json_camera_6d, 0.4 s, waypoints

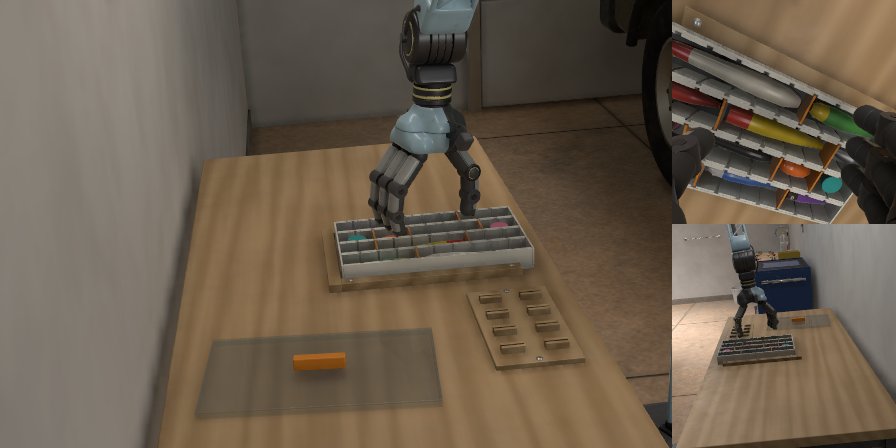R 147 -23 1659, 0 93 36, -90 16 -41, 119, tips 0 -75 177, 30 69 178, 0 67 178, -30 68 178. Camera 723, -7 -92 -38
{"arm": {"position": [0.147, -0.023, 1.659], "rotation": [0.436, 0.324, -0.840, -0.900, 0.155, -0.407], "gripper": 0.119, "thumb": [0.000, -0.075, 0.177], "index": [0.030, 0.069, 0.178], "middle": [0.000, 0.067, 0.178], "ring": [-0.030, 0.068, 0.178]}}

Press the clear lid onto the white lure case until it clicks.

{"arm": {"position": [0.091, 0.022, 1.564], "rotation": [0.719, 0.227, -0.657, -0.695, 0.256, -0.673], "gripper": 0.090, "thumb": [0.000, -0.062, 0.176], "index": [0.030, 0.051, 0.178], "middle": [0.000, 0.049, 0.178], "ring": [-0.030, 0.050, 0.178]}}
